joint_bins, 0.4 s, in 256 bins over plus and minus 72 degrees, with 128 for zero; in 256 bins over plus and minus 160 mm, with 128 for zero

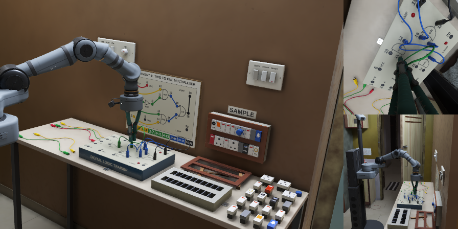R joints -12 42 60 65 -22 64 -26, 617 -228 92, -1 -7 -100, -33 -94 7, 5. Torso joints 773. Base. Camera -688 -1132 682, 84 46 -28, 49 -87 7

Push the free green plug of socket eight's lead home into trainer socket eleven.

128 127 130 127 128 127 128 0 128 128 128 128
